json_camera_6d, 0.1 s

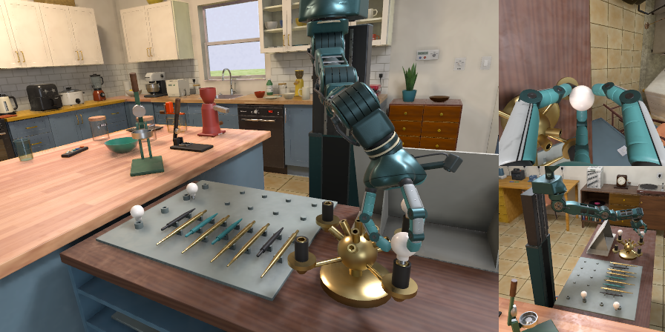R 259 126 538, 7 98 -20, -86 -4 -50, 39, tips 0 -28 153, 24 14 153, -25 14 153. Base. Camera 481, -6 -95 -31
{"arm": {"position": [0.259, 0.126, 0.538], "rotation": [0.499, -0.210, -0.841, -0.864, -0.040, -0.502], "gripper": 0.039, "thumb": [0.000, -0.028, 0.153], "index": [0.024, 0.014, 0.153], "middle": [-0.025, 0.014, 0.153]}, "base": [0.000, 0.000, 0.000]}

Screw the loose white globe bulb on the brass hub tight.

{"arm": {"position": [0.259, 0.127, 0.537], "rotation": [0.423, -0.184, -0.887, -0.906, -0.072, -0.417], "gripper": 0.022, "thumb": [0.000, -0.019, 0.151], "index": [0.020, 0.011, 0.151], "middle": [-0.016, 0.009, 0.150]}, "base": [0.000, 0.000, 0.000]}
